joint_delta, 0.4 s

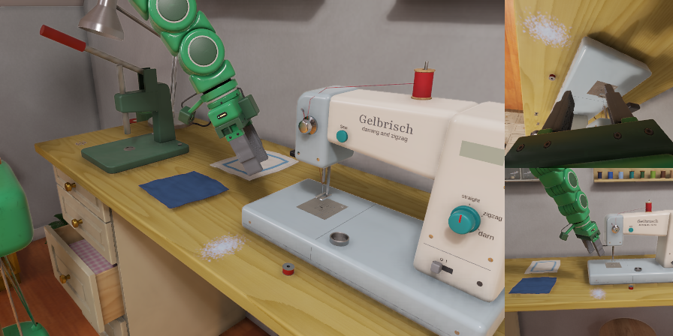R joints -53 9 -1 26 -16 7 27, 481 533 947, 36 29 -88, -66 75 -2, 52. Camera 1031 102 1217, -74 56 -38, 61 79 0

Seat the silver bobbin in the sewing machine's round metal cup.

R495506616495360504291497
